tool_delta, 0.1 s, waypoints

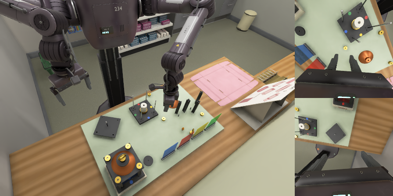R -265 496 404, 0 100 0, -66 0 -75, 110. L 135 651 469, 0 100 0, 9 0 100, 36. Base. Camera 818, 4 78 62, 100 -6 0

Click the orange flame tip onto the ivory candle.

R500501499500499500500 L428467531500499545500 B500500500
